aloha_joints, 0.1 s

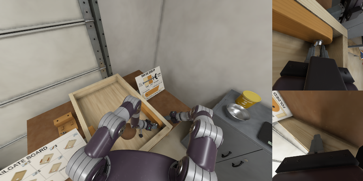R joints 25 77 26 53 -117 -58 -39, 508 -212 61, 20 74 -64, -52 -47 -71, 0. L joints -24 78 15 90 -47 -53 35, 422 -116 54, 24 -75 -62, -65 -60 47, 21. Torso joints 810. Base. Camera 23 6 926, 68 7 -73, 9 -100 0
[-0.422, 1.357, 0.258, 1.566, -0.815, -0.929, 0.603, 0.22, 0.437, 1.351, 0.448, 0.919, -2.044, -1.015, -0.679, 0.00, 0.810, 0.000, 0.000, 0.000]

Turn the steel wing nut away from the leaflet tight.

[-0.432, 1.350, 0.260, 1.567, -0.789, -0.924, 0.574, 0.10, 0.437, 1.352, 0.448, 0.918, -2.045, -1.016, -0.678, 0.00, 0.810, 0.000, 0.000, 0.001]
